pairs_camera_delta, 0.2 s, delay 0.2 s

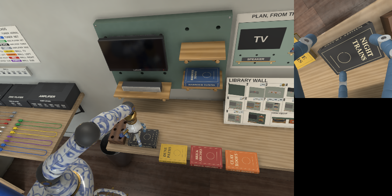R -57 235 1277, 18 72 67, -29 -61 74, 104, tips 0 -60 146, 52 30 147, -52 30 146. Base. Camera 1186, -18 -66 -73

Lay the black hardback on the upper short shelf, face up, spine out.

position x=+9 y=-30 z=+10 rotation rx=-7.8 ry=-22.6 rz=-19.4 grip=-1 index index_x=-1 index_y=+0 index_z=-1 middle middle_x=+0 middle_y=+0 middle_z=+0 | base forward=+0 left=+0 turn_left=+0.0
